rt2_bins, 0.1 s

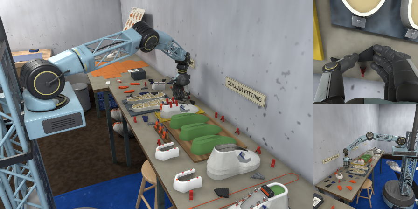R 899 322 24, 0 0 -100, -4 100 0, 40, tips 0 -32 176, 30 29 178, 0 31 178, -30 27 178. Base. Camera 66 -983 717, 39 81 -44, 89 -45 -3

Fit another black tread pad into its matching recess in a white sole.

0 127 129 134 128 128 130 212 128 128 128 128 128 128 128 128 128 128 128 128 128 128 128
